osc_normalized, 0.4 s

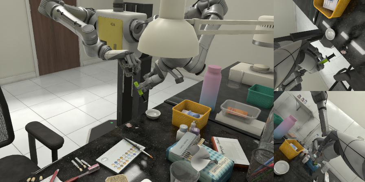R 360 427 223, -8 65 -76, -29 71 64, 0, tips 18 43 123, 19 61 124, 7 49 68, -11 47 60. L 382 479 182, 51 -63 -59, 86 31 41, 10, tips 16 -36 134, 26 -63 135, 7 -63 135, -11 -47 60. Camera 1023 999 534, -70 -59 -41, -66 75 5

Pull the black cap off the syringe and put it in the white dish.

[-0.056, 0.019, -0.105, -0.083, 0.330, -0.195, 1.00, 0.000, 0.000, 0.000, 0.000, 0.000, 0.000, 0.000, 0.000, 0.000, 0.000, 0.000, 0.000, 0.287, 0.072, -0.197, 0.222, -0.254, -0.199, 1.00, 0.000, 0.000, 0.000, 0.000, 0.000, 0.000, 0.000, 0.000, 0.000, 0.000, 0.000, 0.000]
